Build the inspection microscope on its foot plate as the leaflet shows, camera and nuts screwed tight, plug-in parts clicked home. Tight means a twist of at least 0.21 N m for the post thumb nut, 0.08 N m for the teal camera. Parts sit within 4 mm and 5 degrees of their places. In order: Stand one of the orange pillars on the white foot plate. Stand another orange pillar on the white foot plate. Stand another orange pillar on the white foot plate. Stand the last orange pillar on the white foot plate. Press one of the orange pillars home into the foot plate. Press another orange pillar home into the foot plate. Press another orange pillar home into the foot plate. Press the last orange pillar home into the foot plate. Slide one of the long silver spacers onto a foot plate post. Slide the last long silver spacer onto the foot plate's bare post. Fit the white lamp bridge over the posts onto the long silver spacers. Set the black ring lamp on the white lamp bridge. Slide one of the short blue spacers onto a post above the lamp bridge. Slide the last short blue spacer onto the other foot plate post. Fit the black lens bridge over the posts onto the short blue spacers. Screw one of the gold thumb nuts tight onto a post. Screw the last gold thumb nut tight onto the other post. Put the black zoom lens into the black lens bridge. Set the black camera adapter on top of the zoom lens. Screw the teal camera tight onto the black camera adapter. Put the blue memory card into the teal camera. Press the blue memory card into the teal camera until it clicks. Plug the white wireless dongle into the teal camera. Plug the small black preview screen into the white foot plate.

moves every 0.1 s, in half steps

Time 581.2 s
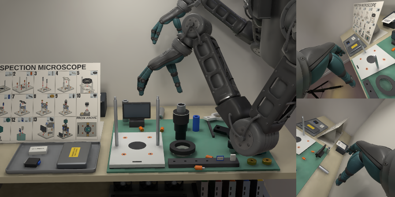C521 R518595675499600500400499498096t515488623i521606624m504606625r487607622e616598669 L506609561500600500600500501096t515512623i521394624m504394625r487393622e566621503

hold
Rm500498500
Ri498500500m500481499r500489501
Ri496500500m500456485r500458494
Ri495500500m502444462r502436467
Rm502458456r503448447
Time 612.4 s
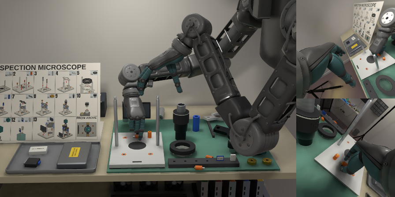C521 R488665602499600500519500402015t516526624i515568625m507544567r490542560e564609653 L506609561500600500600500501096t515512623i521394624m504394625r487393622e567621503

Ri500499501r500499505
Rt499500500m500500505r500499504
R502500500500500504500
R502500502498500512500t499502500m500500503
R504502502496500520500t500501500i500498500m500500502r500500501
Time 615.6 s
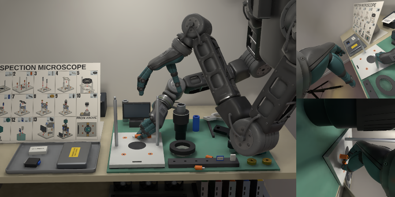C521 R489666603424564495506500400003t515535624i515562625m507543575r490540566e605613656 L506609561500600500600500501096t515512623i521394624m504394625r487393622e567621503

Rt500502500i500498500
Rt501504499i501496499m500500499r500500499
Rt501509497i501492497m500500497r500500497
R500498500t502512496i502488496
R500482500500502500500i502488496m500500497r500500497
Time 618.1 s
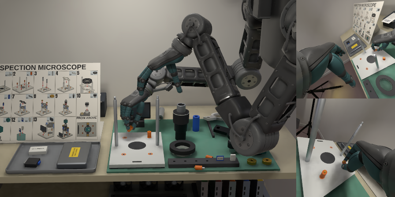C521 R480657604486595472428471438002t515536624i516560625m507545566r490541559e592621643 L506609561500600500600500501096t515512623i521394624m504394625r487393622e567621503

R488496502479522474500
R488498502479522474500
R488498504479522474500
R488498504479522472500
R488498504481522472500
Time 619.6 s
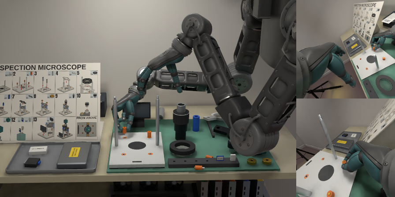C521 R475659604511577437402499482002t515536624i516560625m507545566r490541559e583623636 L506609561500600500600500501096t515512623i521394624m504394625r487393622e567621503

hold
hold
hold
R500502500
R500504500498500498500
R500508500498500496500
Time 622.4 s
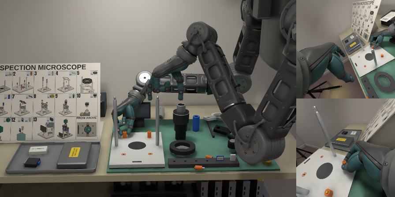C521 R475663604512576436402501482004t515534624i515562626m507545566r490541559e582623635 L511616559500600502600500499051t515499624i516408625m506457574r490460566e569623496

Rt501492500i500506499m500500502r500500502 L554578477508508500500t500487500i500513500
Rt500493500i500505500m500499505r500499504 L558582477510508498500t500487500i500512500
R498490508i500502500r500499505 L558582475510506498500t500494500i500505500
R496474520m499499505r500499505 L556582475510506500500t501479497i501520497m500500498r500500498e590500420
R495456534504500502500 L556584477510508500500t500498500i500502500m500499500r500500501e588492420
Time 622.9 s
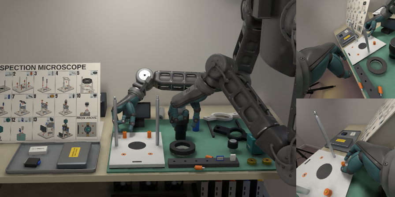C521 R475660607512576436402500482013t515527624i515567625m506543572r490540564e582623636 L526637553501599511600500493020t516479624i516430624m506457573r490460565e590627476

R499446540508498504500r500500502 L556584477510508500500t500497500i500504500r500500501e580482420
R507442538516494506500m500500502 L552582479508506500500t499507501i499492501m500500501r500500501e565478425
R515442530524490508500 L544580483508504500500e549476437
R520446524530488509500 L532570491506504500500
R522446520534486511500 L516552500t500501500
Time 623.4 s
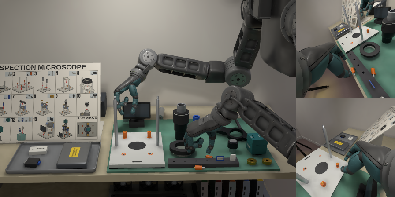C521 R478646615511588453403498475013t515527624i515567625m506543574r490540566e584620645 L537657549502598517599500488028t515483624i515424625m506457574r490460566e605622459

R522448520534486511500 L504532504
R522448520532486511500 L498516504
R524448520532488511500e511484530
R524448520532488511500
R522450520532488511500
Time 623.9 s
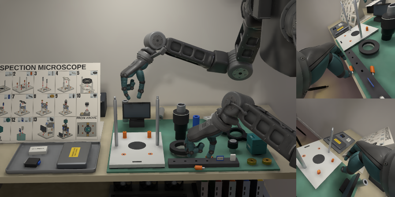C521 R483634621505598479406497465013t515527624i515567625m506543574r490540566e587615654 L538660549502598517599500488028t515484624i515423625m506457574r490460566e606622458

R520452520530488509500
R518460514524490508500
R514472510518492506500 L500500500
R510484506512494504500
hold
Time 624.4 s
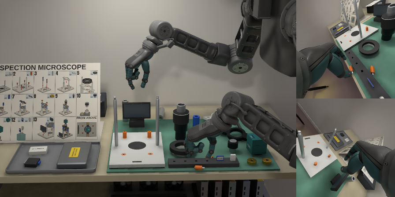C521 R487625625499600500410499457013t515527624i515567625m506543574r490540566e589611660 L538660550502598517599500488028t515484624i515423625m506457574r490460566e606622458

hold
hold
hold
L504516500
L508532498
L510540500
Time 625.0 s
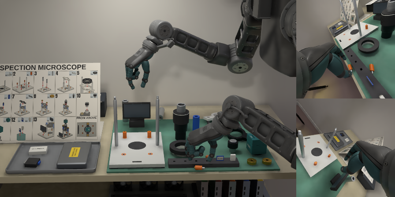C521 R487625625499600500410499456013t515527624i515567625m506543574r490540566e589611661 L539664549502598517599500488028t515484624i515423625m506457574r490460566e607621458

L506540502
L502534504
L500528504
L500516504
hold
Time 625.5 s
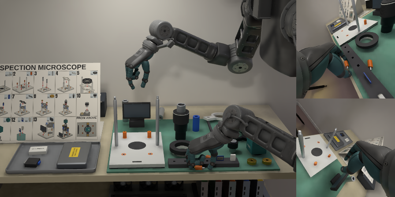C521 R487625625499600500410499456013t515527624i515567625m506543574r490540566e589611661 L539671550502598517599500488028t515484624i515423625m506457574r490460566e608621459

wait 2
L498500498
L498500496
hold
L498502498
hold
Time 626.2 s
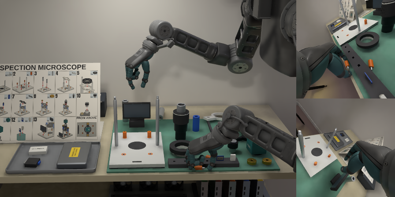C521 R487625625499600499410499456013t515527624i515567625m506543574r490540566e589611661 L539671550502598517599500488028t515484624i515423625m506457574r490460566e608621458

L500502500
L500502500
L500504500i500499500
L500500500
hold
Li500499501
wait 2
Li500499500
Lt500495500i500506500
hold
Lt500495500
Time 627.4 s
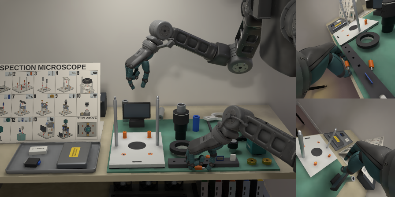C521 R487625625499600500410499456013t515527624i515567625m506543574r490540566e589611661 L539671550502598517599500488024t515481624i515425626m506457574r490460566e608621458

Lt500496500i500508499
Lt500496500
Lt500496500i500507499
Lt500501500i500501500
Lt500496499i500505499m500500499r500500499
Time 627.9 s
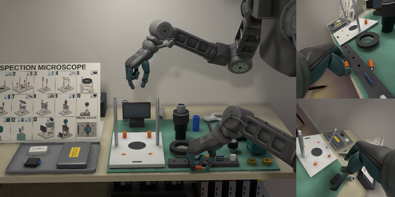C521 R487625625499600500410499456013t515527624i515567625m506543574r490540566e589611661 L539671550502598517599500488019t515478625i515430626m506457574r490460566e608621458

Lt500492498i501509498m500500497r500500497
Lt501489498i502512498
Lm500500497r500500497
Lt501490498m500500497r500500497
Li501511497m500500497
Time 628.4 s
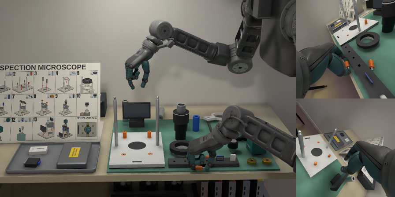C521 R487625625499600499410499456013t515527624i515567625m506543574r490540566e589611661 L539671549502598517599500488017t515476624i516432626m506457570r490460562e608621458

Lm500500497r500500497
hold
Lm500500497r500499497
L500492500
L500482500m500500497r500499498
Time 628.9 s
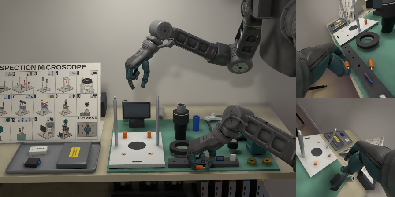C521 R487625625499600500410499456013t515527624i515567625m506543574r490540566e589611661 L539670550502598517599500488017t515476624i515432625m506457565r490459558e608621458

L498474500500502500500t501493499i501507499m500499498r500499498
L496472502500506500500t500496499i500504499r500499499
L492480504500516500500m500499501r500500501
L486490506500526500500m500500502r500500502
L482498508500534500500m500500503r500500502
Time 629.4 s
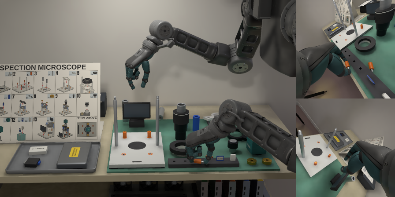C521 R487625625499600500410499456013t515527624i515567625m506543574r490540566e589611661 L537666551504598517597500475018t515477624i515432625m506456565r490458558e604621456

L480498508500538500500
L480498508500538500500
L480498508500540500500t500494499i501505499r500501501
L482498510500540500500t500495499
L482498510500540500500
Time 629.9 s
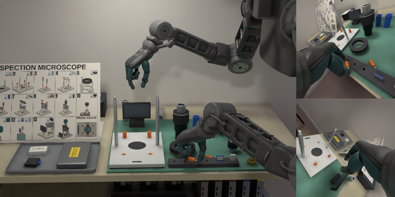C521 R487625625499600500410499456013t515527624i515567625m506543574r490540566e589611661 L532665553510599514583500444018t515477624i515432625m506456567r490459559e589619451

L480498510500538500500
L480498510500540500500e430480485
L480498510500540498500
L480498510500540498500t501494499
L482498510502538500500t501495499
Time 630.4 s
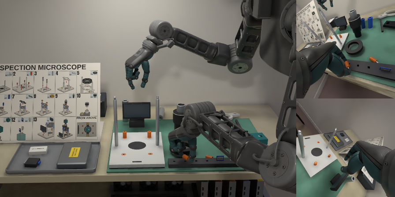C521 R487625625499600500410499456013t515527624i515567625m506543574r490540566e589611661 L527665555514599509558499419018t515477624i515432625m506456567r490459559e572614448

L482498510502538500500
L482498508500540498500
L480498510500540500500
L480498510500540500500
L482498510500538500500
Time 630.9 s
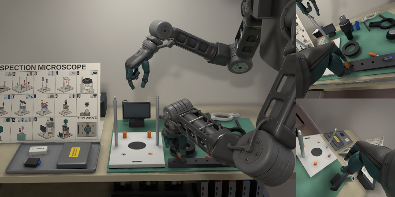C521 R487625625499600500410499456013t515527624i515567625m506543574r490540566e589611661 L522664557517599504527500404018t516477624i515432625m506456567r490459559e558609450

L480498510500538498500
L480498510500538500500
L480498510500540500500
L482498510500540500500t500495499
L482498510500540500500
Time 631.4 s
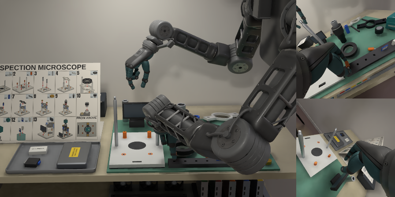C521 R487625625499600500410499456013t515527624i515567625m506543574r490540566e589611661 L517664559517598498493500400018t515477624i515432625m506456567r490459559e547606458

L480498510500538500500
L480498510500538500500
L482498510500538500500
L482496510500540500500
L482496510500540500500
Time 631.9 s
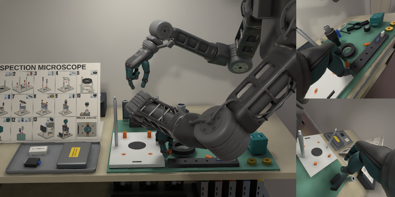C521 R487625625499600500410499456013t515527624i515567625m506543574r490540566e589611661 L513663562516598493463500407018t515477624i515432625m506456567r490459559e539603469

L480498510500540500500
L480498510500538500500
L480498510500538500500
L482498510500538500500
L482498510500538500500
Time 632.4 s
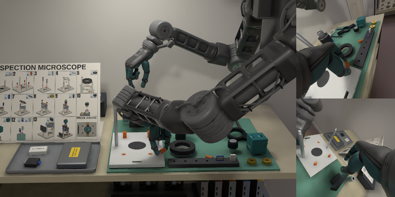C521 R487625625499600500410499456013t515527624i515567625m506543574r490540566e589611661 L507663564513598488431500427018t515477624i515432625m506456567r490459559e532599483

L482498508500538500500
L484506508500534500500
L488512506500526500500
L494522504498516500500
L498526502e494490522
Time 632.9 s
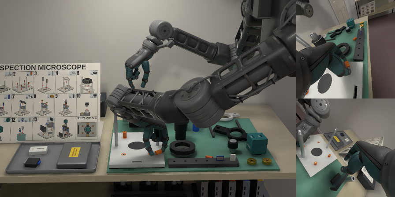C521 R487625625499600500410499456013t515527624i515567625m506543574r490540566e589611661 L504666566510598485416500445018t515477624i515432625m506456567r490459559e529595496

L498520500e494490510
L498508500
Lt499495500i501506499
Lt499494500i501507499
L500500500t499493499i501508498m500500499r500499499
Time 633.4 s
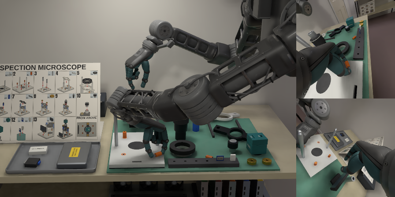C521 R487625625499600500410499456013t515527624i515567625m506543574r490540566e589611661 L504667566510598485416500445018t516476624i515431625m506456567r490459559e528593497

Lm500500498r500499498
hold
hold
Li501507499m500500499
Lt500497500i500503500
L502504498t500501500i500499500m500500501
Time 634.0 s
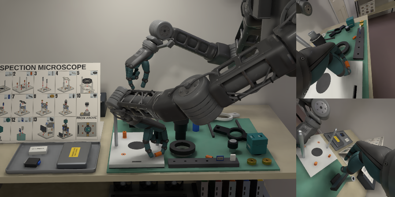C521 R487625625499600499410499456013t515527624i515567625m506543574r490540566e589611661 L504667566510598485416500445018t515476624i515432625m507456564r490458558e528593497

Lt500503500i500498500m500500501e496494496
Lt500505500i500496500
Lt500507500i500494500m500500503r500501503
Lt500508500i500494500m500501505r500501505
Lt500508500m500500506r500501506
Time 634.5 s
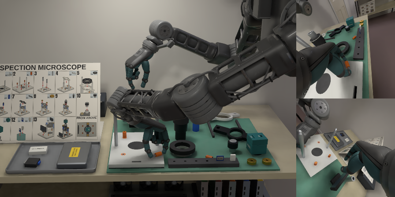C521 R487625625499600500410499456013t515527624i515567625m506543574r490540566e589611661 L504667566510598485417500445025t515480624i515425625m507456568r490459560e528593497

Lm500500505r500501505
Lt500505501m500500504
Lr500501502
hold
L500502498r500500501
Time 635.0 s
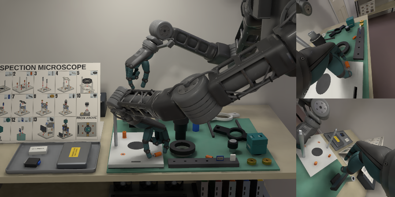C521 R487625625499600500410499456013t515527624i515567625m506543574r490540566e589611661 L504667566509598485416500445029t515484624i515423625m506456574r490460565e528593497

L500490498500498500500
L500474498502496502500t500502500
L502472498502490508500t500499500
L504484498502480516500t500497500
L506496498504474522500
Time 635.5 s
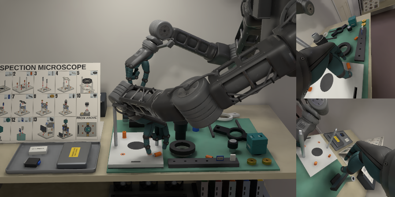C521 R487625625499600499410499456013t515527624i515567625m506543574r490540566e589611661 L504663566505599486421495439031t515486625i515423625m506456574r490460566e527593489

L506500498506470524500
L506500498506470524500
L506500500506470524500
L506500500506470524500
L504500500506468524500
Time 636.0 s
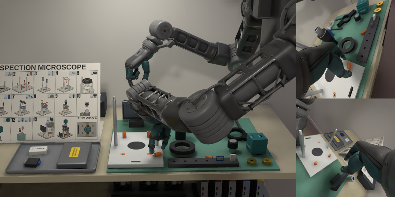C521 R487625625499600499410499456013t515527624i515567625m506543574r490540566e589611661 L505663566486599490442484420029t515484625i515423625m506456574r490460566e531596474

L504500500506468524500
L504502500506470524500
L506502502505470526500
L504500502505470526500
L504500502507468526500
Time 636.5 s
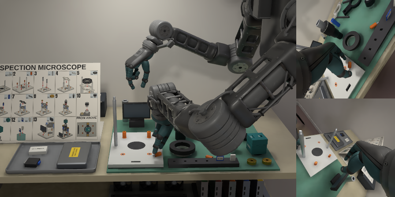C521 R487625625500600499410499456013t515527624i515567625m506543574r490540566e589611661 L505663566468594489470478407029t515484625i515423625m506456574r490460566e536599465

L504500500506468524500
L504502500504468524500
L502502502505470526500
L502500502507470526500
L504500502507468526500
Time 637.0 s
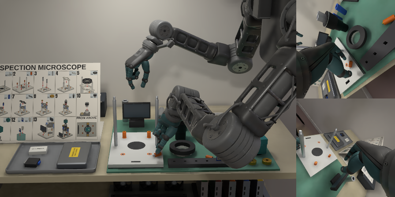C521 R487625625500600499410499456013t515527624i515567625m506543574r490540566e589611661 L505663566452586482500480402029t515484625i515423625m506456574r490460566e544606463

L502502500505468526500
L502502504505470526500
L502500502505470526500
L502500502505468526500
L502502502505468526500e533526527
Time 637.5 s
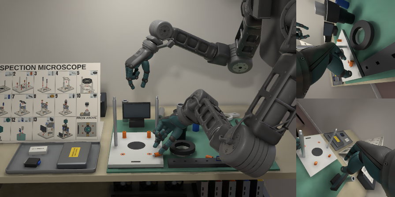C521 R487625625499600500410499456013t515527624i515567625m506543574r490540566e589611661 L506663566441576473528487405029t515484625i515423625m506456574r490460566e554615468

L502502502507470526500
L502504502504472524500
L502506502504476520500
L500514502502484514500
L498524500500492508500
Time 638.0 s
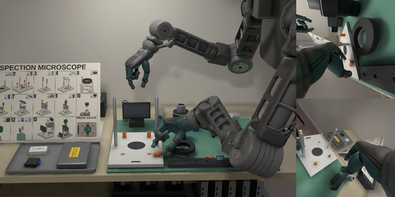C521 R487625625500600500410499456013t515527624i515567625m506543574r490540566e589611661 L506664566435565460552499414029t515484625i515423625m506456574r490460566e561620475

L500522498
L502512500500500500500
hold
hold
L498500500
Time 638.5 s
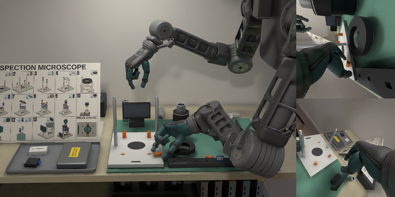C521 R487625625499600500410499456013t515527624i515567625m506543574r490540566e589611661 L506667566435564459553500415029t515484625i515423625m506456574r490460566e562620476

hold
hold
hold
L508504502500504498500
L514508506502506498500
L512508504502506498500
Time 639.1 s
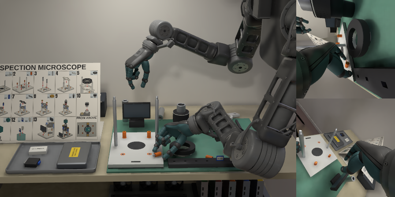C521 R487625625499600499410499456013t515527624i515567625m506543574r490540566e589611661 L508668567435565462550500414029t515484625i515423625m506456574r490460566e562620476

L506504502
hold
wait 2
L500502500t500495500i500505500
hold
Lt500495500i500505500
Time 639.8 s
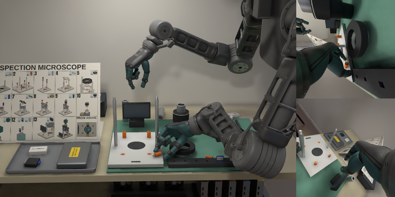C521 R487625625499600500410499456013t515527624i515567625m506543574r490540566e589611661 L508668567434565462550500413024t515481625i515426625m507456574r490460566e562620475

Lt500495500i500505500
Lt500495500i500505500
Lt500495500i500506500
Lt500494500i501506500
Lt500494500i501506500
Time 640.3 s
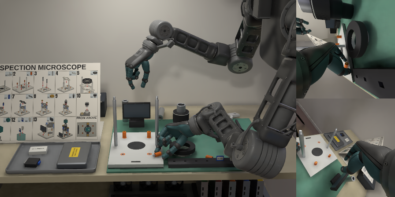C521 R487625625499600500410499456013t515527624i515567625m506543574r490540566e589611661 L508668567434565462550500413016t515475625i514431626m507457574r490460566e562620475

Lt500493499i501501499
Lt500492499
Lt500492499i500499500
L498498500t500492499i500499500
L496480500502500498500t500492499i500499500
L494464500504498496500t500492499
